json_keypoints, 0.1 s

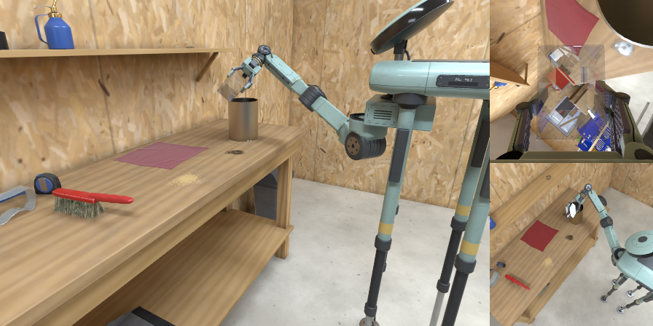R 826 -73 1201, 11 87 -47, -70 -27 -66, 79. Camera 63 1183 1345, 47 -81 -35, -87 -50 -1
{"arm": {"points": [812.7, -178.0, 1257.9, 860.9, -59.7, 1234.4, 791.6, -86.2, 1168.5]}}

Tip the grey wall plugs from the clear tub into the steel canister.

{"arm": {"points": [815.8, -211.7, 1249.2, 866.9, -94.5, 1238.3, 801.4, -106.9, 1176.6]}}
